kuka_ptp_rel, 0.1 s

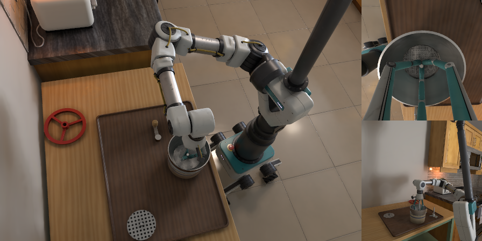R joints 121 26 -95 103 -75 89 -59, 495 9 83, 2 0 -100, 71 -71 2, 6, tips 0 -9 199, 7 4 199, -10 6 199. Torso joints 180. Camera 817 302 1163, -30 -36 -88, -87 48 11

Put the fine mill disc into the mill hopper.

PTP_REL {A1 0.11, A2 0.06, A3 0.10, A4 -0.13, A5 0.13, A6 0.17, A7 -0.16}
GRIP(6.9)
SET_thumb({thumb_x 0.0, thumb_y -12.2, thumb_z 3.5})
SET_index({index_x 16.0, index_y 9.0, index_z 6.7})
SET_middle({middle_x -18.0, middle_y 11.1, middle_z 7.0})
